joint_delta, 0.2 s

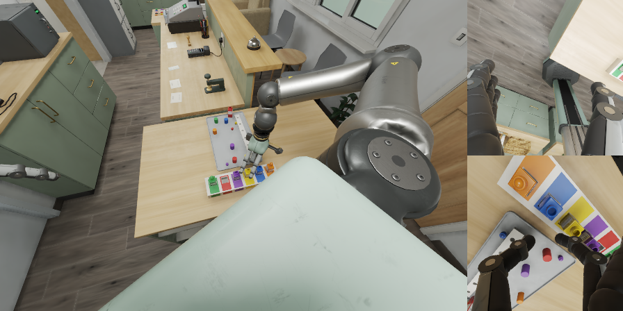R joints 96 78 -117 129 -71 -9 26, 342 -354 978, -3 5 -100, -38 92 6, 27, tips 0 -23 145, 23 102 130, 0 22 147, -23 100 132. L joints 143 41 -132 110 -75 35 -121, 492 268 1253, 0 0 -100, 0 -100 0, 126, tips 0 76 145, 23 -74 147, 0 -74 147, -23 -74 147. Torso joints 867. Base. Head -38 57. Camera 110 -44 1580, 43 -34 -84, -62 -79 0

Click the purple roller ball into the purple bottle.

R495430488469539493774501t500499500i500501499m500500500r500503498 L503500501500497503499500 T497 B500500500
